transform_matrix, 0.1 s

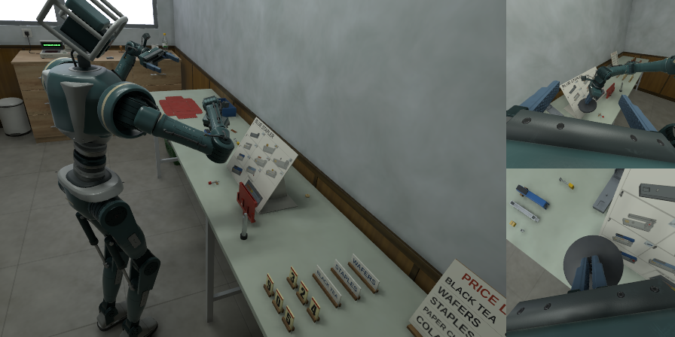R 525 -165 1025, 44 17 -88, 33 -94 -1, 7. L 445 97 1312, 19 -96 -18, -96 -15 -25, 110. Base. Camera -477 -1145 1658, 69 53 -50, 64 -77 7
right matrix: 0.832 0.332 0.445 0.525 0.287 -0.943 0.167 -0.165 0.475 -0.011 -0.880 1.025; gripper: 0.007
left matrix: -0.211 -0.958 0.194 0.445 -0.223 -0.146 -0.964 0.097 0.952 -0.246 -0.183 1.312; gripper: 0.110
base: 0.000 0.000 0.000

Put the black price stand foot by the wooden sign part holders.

right matrix: 0.830 0.333 0.449 0.524 0.287 -0.943 0.168 -0.165 0.479 -0.011 -0.878 1.029; gripper: 0.000
left matrix: -0.212 -0.958 0.195 0.443 -0.223 -0.146 -0.964 0.097 0.951 -0.248 -0.183 1.312
base: -0.014 -0.028 -0.057
